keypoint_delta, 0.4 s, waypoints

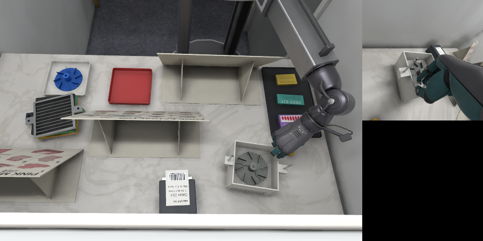R 345 764 223, -1 100 -1, -82 -1 -57, 11, tips 15 34 121, 23 60 122, 5 60 123, -8 28 65, -17 31 57. Base. Camera 902, 2 92 40, 100 -3 0

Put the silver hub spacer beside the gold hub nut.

R580536530490500496510500505t501511496i499494499m500494498r500500498l500500501 B500500500
